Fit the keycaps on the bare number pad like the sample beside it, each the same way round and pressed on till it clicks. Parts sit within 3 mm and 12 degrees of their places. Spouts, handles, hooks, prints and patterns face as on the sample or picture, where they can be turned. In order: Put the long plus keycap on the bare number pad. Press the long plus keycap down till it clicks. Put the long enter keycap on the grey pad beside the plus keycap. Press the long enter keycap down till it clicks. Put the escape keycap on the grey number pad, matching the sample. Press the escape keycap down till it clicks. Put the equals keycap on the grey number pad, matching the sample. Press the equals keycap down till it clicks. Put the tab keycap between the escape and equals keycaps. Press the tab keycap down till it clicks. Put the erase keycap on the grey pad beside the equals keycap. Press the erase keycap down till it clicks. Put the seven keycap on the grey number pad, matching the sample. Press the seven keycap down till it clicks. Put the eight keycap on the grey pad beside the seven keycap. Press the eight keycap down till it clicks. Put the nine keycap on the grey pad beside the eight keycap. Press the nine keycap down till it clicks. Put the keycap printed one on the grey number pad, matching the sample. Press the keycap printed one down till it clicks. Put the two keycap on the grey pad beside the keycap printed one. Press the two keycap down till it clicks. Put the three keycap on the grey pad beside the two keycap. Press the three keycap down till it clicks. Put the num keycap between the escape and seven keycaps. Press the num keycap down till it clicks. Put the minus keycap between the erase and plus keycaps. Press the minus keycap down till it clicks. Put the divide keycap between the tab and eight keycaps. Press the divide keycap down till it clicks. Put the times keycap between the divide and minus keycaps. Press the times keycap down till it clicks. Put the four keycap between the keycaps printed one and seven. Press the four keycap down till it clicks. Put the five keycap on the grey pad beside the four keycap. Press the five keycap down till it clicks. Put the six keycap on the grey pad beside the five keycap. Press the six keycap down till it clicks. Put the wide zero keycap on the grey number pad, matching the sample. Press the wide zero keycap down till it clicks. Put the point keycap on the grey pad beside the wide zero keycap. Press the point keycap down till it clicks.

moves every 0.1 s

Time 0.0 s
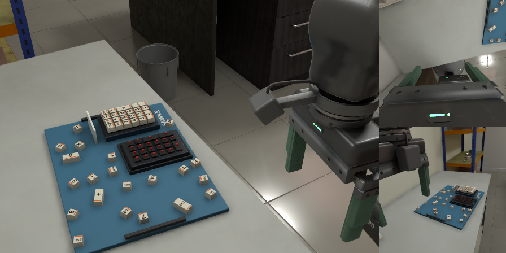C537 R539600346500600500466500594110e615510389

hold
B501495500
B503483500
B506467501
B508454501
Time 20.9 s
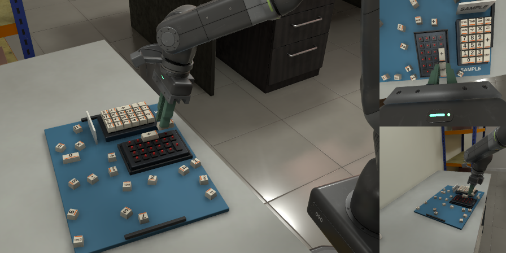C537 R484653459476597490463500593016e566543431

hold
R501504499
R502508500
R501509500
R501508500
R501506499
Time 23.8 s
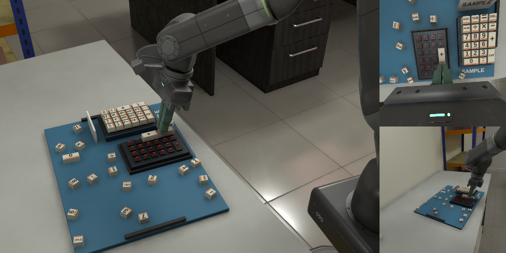C537 R484658459476597491463500593003e564544431

R500512499
R500513499
R500513499
R500513499
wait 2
R500509499
R501505499
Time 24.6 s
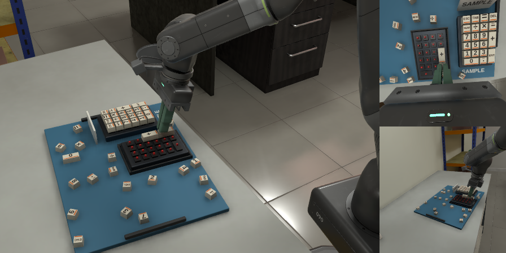C537 R484658459476597491463500593003e563544431

R501500499
R501495498500499500520
R498494492500496500500
R493496484500492500500
R486499470500486500500
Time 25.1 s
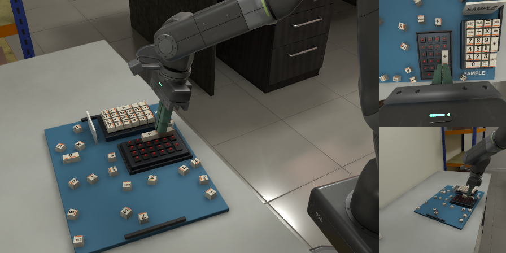C537 R483656455477597489458500591011e564544430

R481499458500480501500
R479500452500477500500
R479500451500476500500
R479499451500476500500
R479499452499476500500
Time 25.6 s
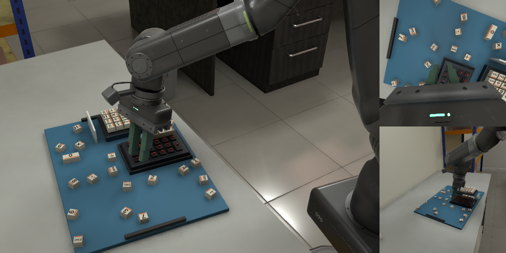C537 R473657434482597482428500569023e556547423

R479499452499476501500
R479500452499477501500
R479499452500477500500
R479499453500477500500
R480501454499476501500
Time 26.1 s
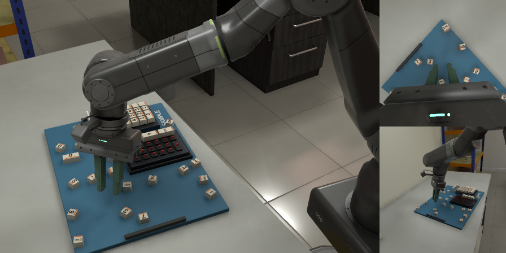C537 R460656406493597476404500528023e545554413

R480503454499477501500
R481504457500478500500
R483504461500481500500
R488504472500486500500
R493503483499491501500
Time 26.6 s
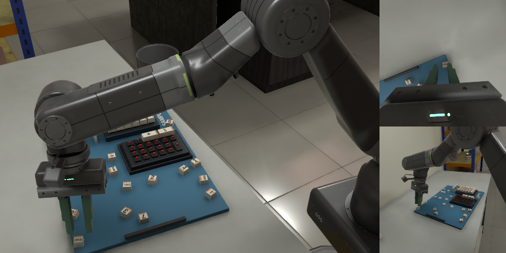C537 R450658386502597475400500493023e534564403

R497501493499496501500
hold
hold
R501504500500501500500
R501508500
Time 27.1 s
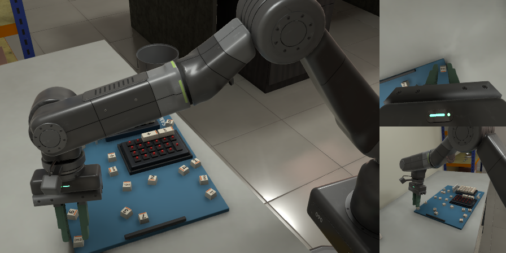C537 R449660383503597474401500488023e533566402

R501510500500501500500
R501509501
R501506501
hold
R501500500
R501500500500500500490
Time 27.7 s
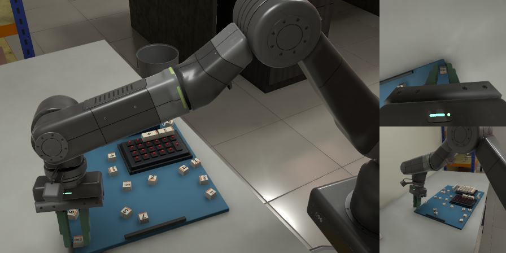C537 R449664383503597474401500488023e531567402

hold
hold
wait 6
R501499500500500500496
hold
hold
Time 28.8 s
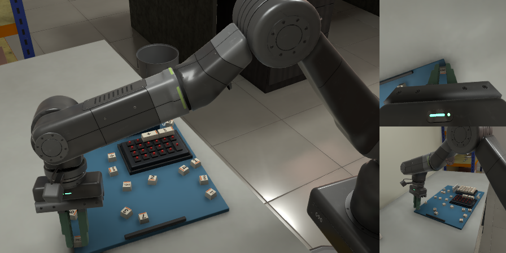C537 R449664383503597474401500488016e531567402

R501492500
R501484501500501500500
R503479507500505500500
R506480515500510500500
R511483528500519500500
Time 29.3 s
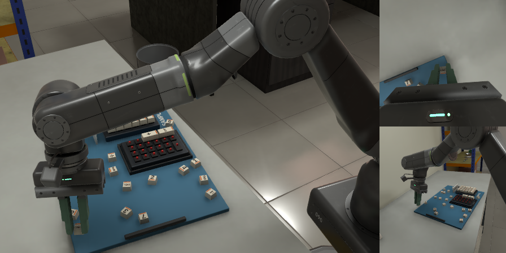C537 R450657386501597474400500496016e535563404

R515487539500528500500
R518492545500532500500
R518497546501532500500
R518499546501532500500
R518499546500532500500
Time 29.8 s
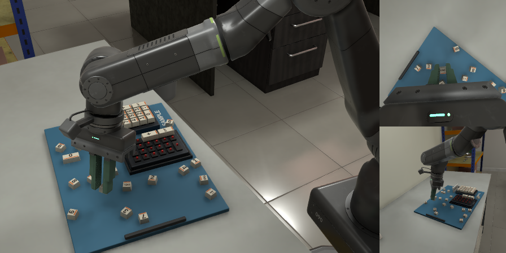C537 R459653409487597477413500550016e548552414

R518499546500532500500
R518500546501531500500
R517500543501530500500
R516499538500527500500
R512499528500519500500
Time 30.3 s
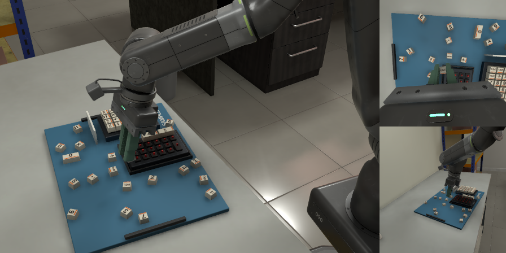C537 R467654430477596487449500586016e557546422

R508499518501512500500
R504499507
R502499502
R501500500500500500500
hold
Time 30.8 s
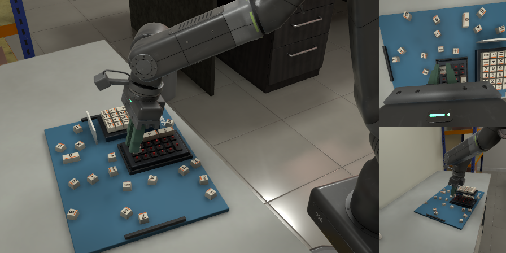C537 R469653437476597491463500593016e559546423

hold
hold
R501503500
R501508500
R501510500
R501508500
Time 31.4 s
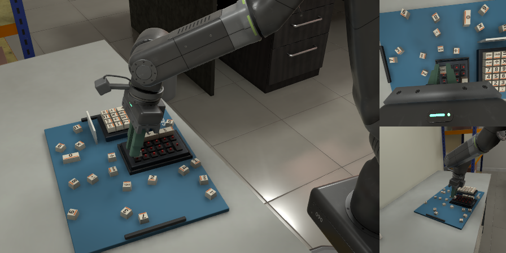C537 R469657437476597491463500593016e557546423

R501505500
R501503500500500500510
R501501499500500500505
hold
hold
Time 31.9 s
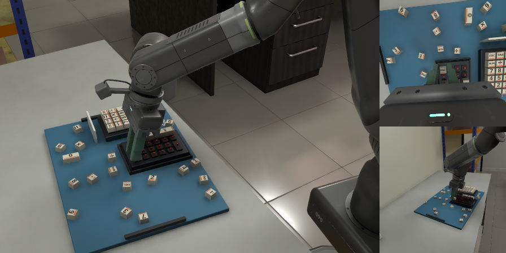C537 R469658437476597490463500593025e556547423

hold
hold
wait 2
R501495500
R501492501500500500486
R501493501
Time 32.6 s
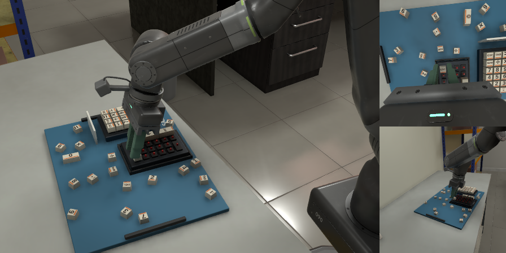C537 R469657437476597491463500593021e557546423

R501497500
hold
hold
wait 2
R501502499
R501504499
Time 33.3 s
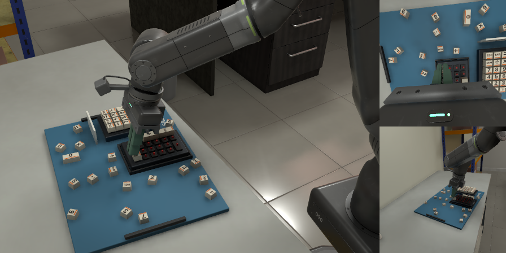C537 R469657437476597490463500593003e557546423

R501507500
R501508500
R501511500
R500513500
R500513500
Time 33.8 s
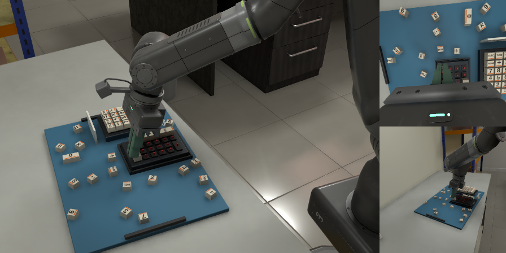C537 R469658437475596491463500593003e556547423

hold
hold
R501509500
R501506500
R501500500
R501494501500500500520
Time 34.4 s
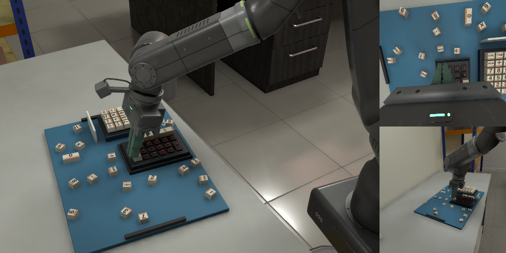C537 R469658437476597490463500593003e556547423

R496491504500499500500
R489490509500498500500
R478493517500495500500
R469494524500493500500
R464496527500493500500
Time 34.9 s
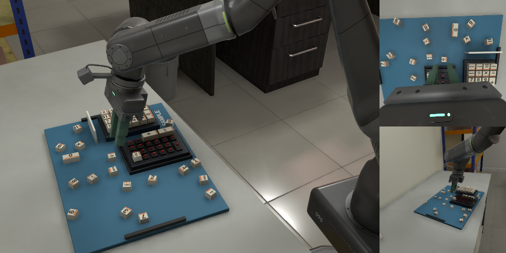C537 R458654446477597488456500590023e550550426

R464498527500492500500
R464499527500492501500
R465500527500493501500
R467499525500493501500
R471499523500494500500
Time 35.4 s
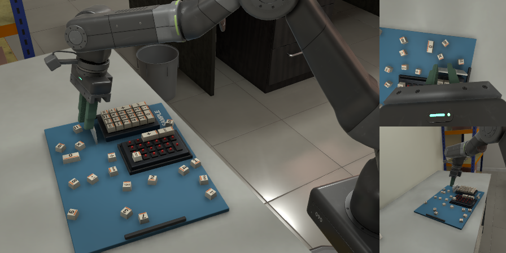C537 R439654460479597485444501583023e534563435

R479499516501495500500
R488499510501497501500
R495498504
hold
R501500499500500500500
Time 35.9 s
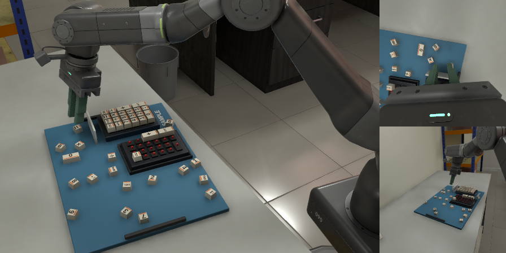C537 R434654464479597485441500581023e529570438

hold
R500499500
R497498505
R493501510
R493510512500501500500
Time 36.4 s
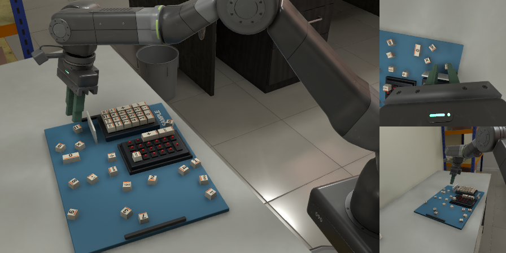C537 R432655467479597485441500581023e527572439

R494518510
R497518506
R499513501
R501510499
R501508499
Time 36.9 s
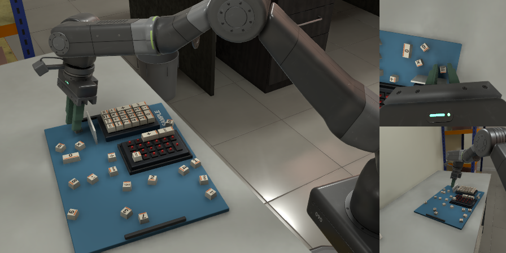C537 R430663469479597485441500581023e523577441

R501505500
hold
R501500499
R501499499500500500489
hold
hold
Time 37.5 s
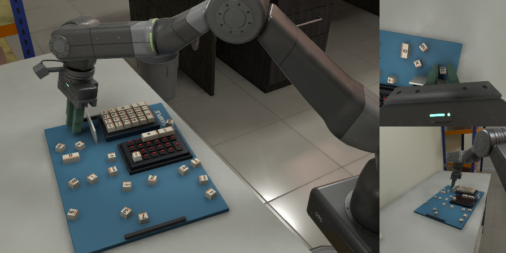C537 R430664469479597485441500581023e523577441

hold
hold
hold
R501489500
R503479499
R509472495500501501500
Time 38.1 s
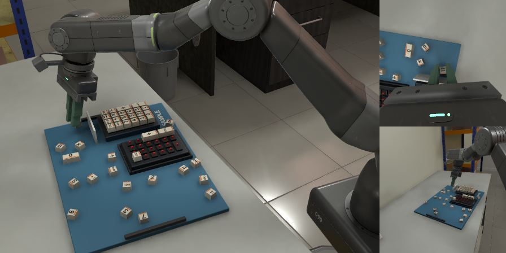C537 R431659469479597485442500581016e524576441

R517473489500503500500
R530476480500506500500
R541482473500509500500
R548491469500509500500
R548500469500509499500
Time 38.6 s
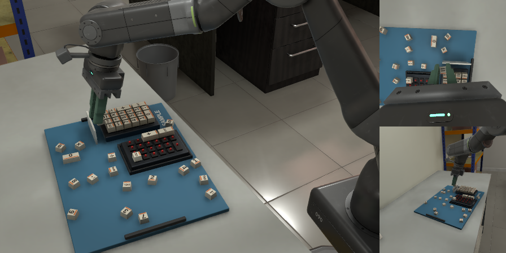C537 R450650456477596488453500588016e541558433

R545506471500509499500
R540506474500508500500
R530506481500506500500
R519505489
R509503495500501499500
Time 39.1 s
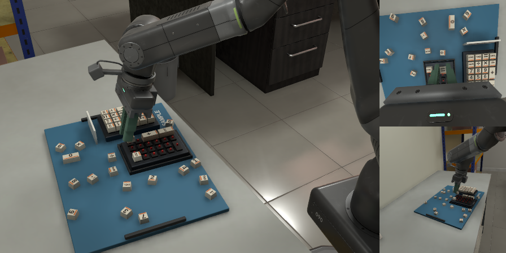C537 R465653446476597491463500593016e554548427

R503500498500501500500
hold
hold
R501503500
R501508500
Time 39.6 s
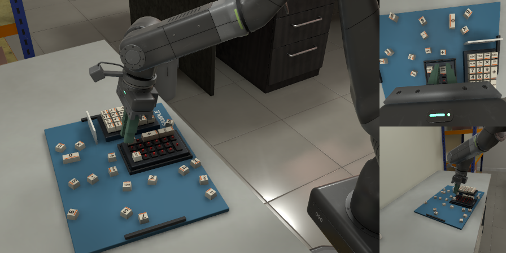C537 R466655446476597491463500593016e554548426

R501510499
R501508499
R501505500
R501503500500500500510
R501501500500500500505
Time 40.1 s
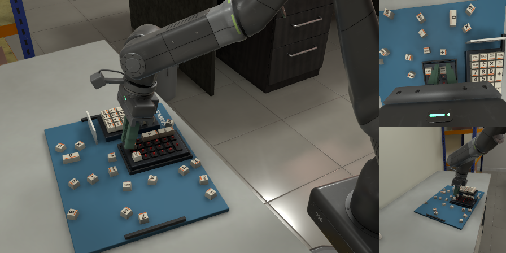C537 R466658446476597491463500593016e552549427

hold
hold
hold
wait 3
R502495499
R502492500500500500486
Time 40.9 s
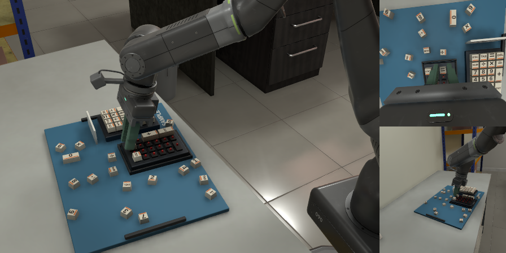C537 R466658446476597491463500593021e553549427

R502493500
hold
hold
hold
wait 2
R501502500
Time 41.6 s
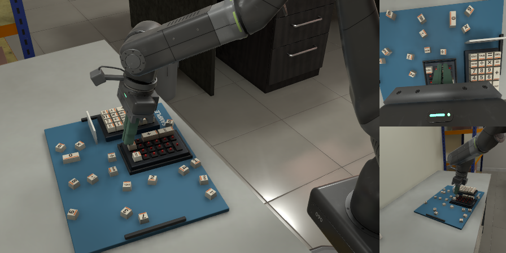C537 R466656446476597491463500593003e553548427

R501504500
R501507499
R501508499
R500511499
R500513499
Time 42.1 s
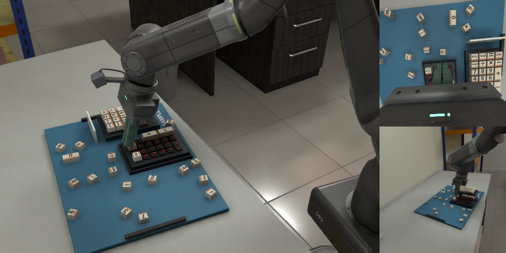C537 R466658446475597491463500593003e552549427

R500513499
hold
hold
R500509499
R501506499
R501500499
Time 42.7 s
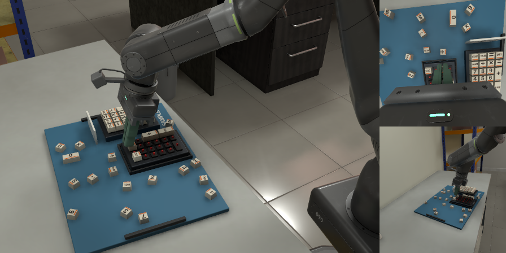C537 R466658446476597491463500593003e553549427

R502495499500499500520
R507494495500494500500
R515495491500486500500
R528498483500474500500
R539499477500464500500
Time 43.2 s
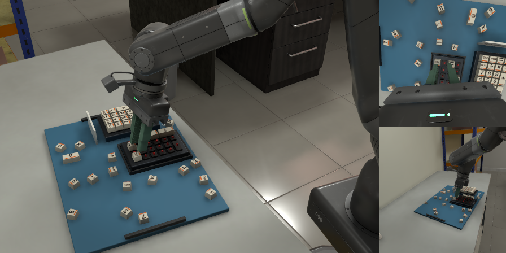C537 R474657441480597484439500579023e557547426

R544499474500460500500
R545499475500459500500
R545501475500458500500
R545502475500458500500
R542504477499461499500
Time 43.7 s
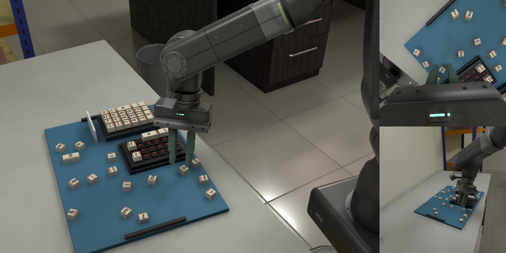C537 R498657428496597475401499515023e568541423

R538505480500466499500
R527504486500475500500
R518503491500484500500
R508502496500492500500
hold
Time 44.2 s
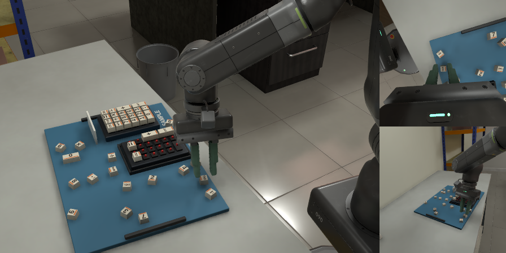C537 R508659422505597475402500481023e572540421

hold
hold
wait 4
R500505500
R500509500500501500500
R501511500
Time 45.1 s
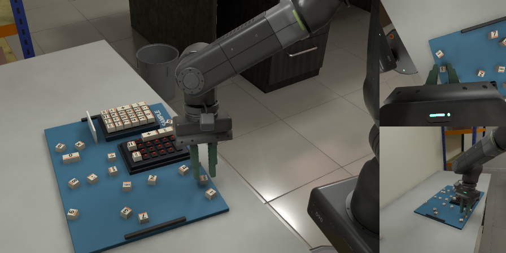C537 R507661422504597475402500482023e571540421

R501509500
R501506500
hold
R501500500
R500500500500500500490
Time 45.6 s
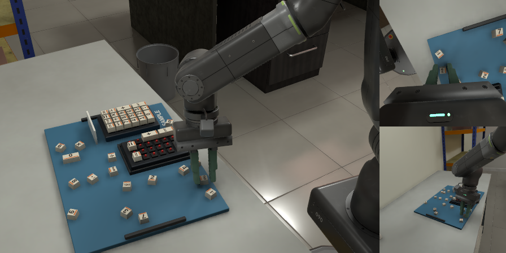C537 R508664422504597475402500482023e569541421

hold
hold
hold
hold
hold
R501492500500500500496
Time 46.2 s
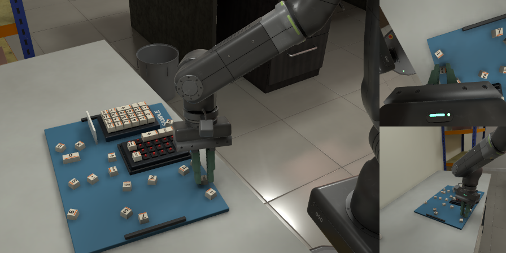C537 R508664422505597475402500482016e568541421

R500485500500501500500
R497480502500508500500
R492480503500517500500
R484483507500532500500
R476487510500546500500
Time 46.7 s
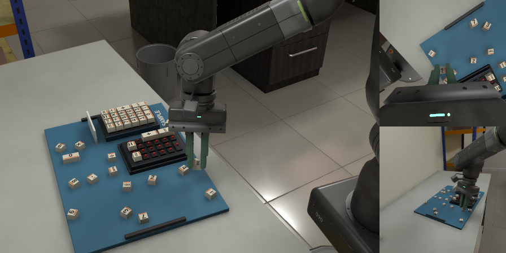C537 R502655425496597475402500518016e574539421

R473493512500552500500
R473498513500553500500
R474500513500553501500
R475500514500553501500
R476499514500553500500
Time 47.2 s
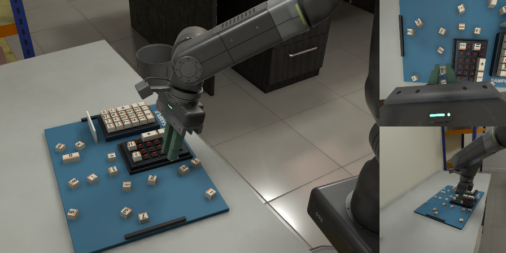C537 R488654432477597489460500591016e573539421

R476499515500554500500
R477500515501554500500
R478500515500554500500
R478499515500553501500
R480500515500553501500
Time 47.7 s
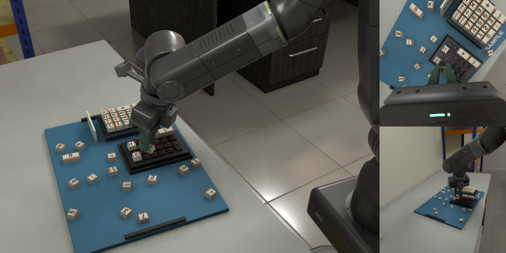C537 R475654440478597514554500584016e564543419

R482500513500550500500
R484499511500545500500
R489499508501533500500
R494499505501520501500
R498499502500510501500
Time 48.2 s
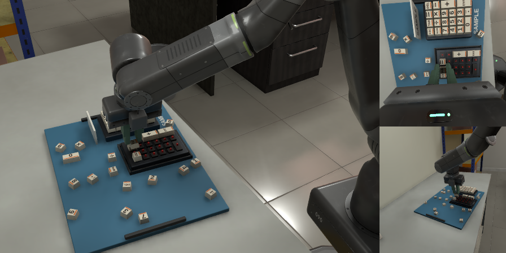C537 R469654445490597524593500538016e552549418

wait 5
R502499500
hold
hold
R501499499
hold
R501500499
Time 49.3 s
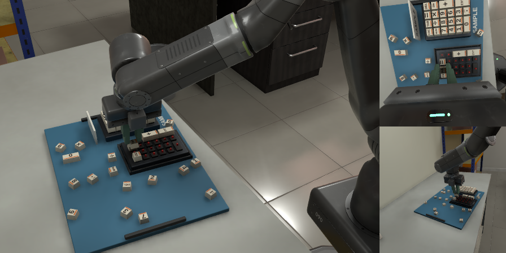C537 R469654445490597524593500537016e552549418

R501504500
R501508499
R501509499500499500500
R501508499
R501505500
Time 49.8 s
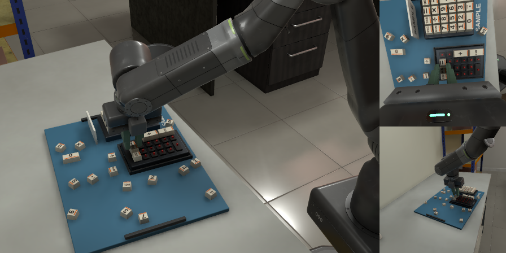C537 R469657444490597524593500537016e550550418

R501503500500500500510
R501501500500500500505
hold
hold
hold
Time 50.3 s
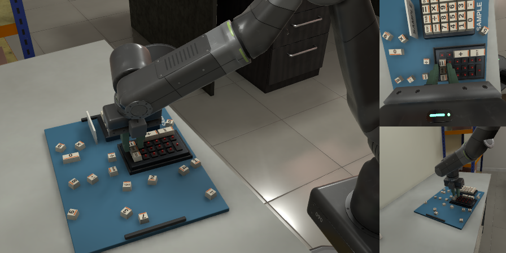C537 R469659444491597524593500537021e550550418

hold
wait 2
R502495499
R502492499500500500486
R501493499
hold
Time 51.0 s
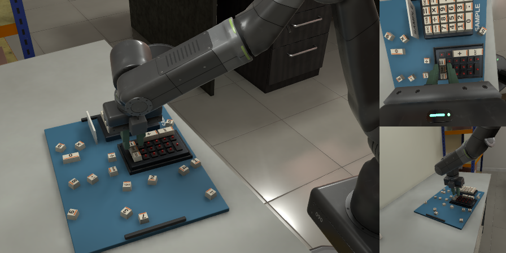C537 R469657444491597524593500537021e551550418

hold
hold
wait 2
R501502500
R501504500
R501507501
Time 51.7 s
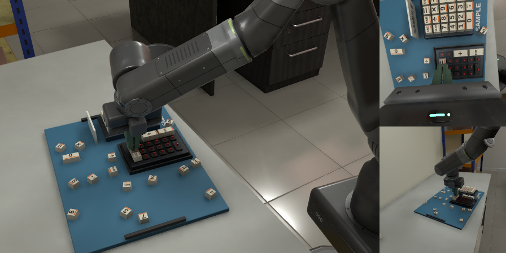C537 R469657444491597524593500537003e550550418

R501508501
R501511501
R501514501
hold
hold
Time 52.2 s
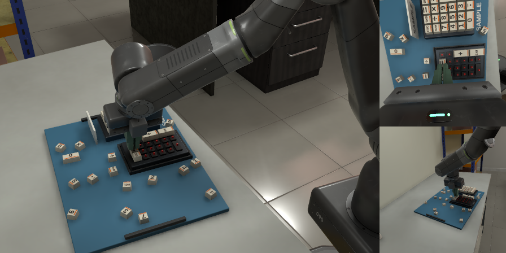C537 R469658444490597524593501538003e550550418

R501510501
R501506501
R501500500
R501495499500499500520
R500492495500493500500
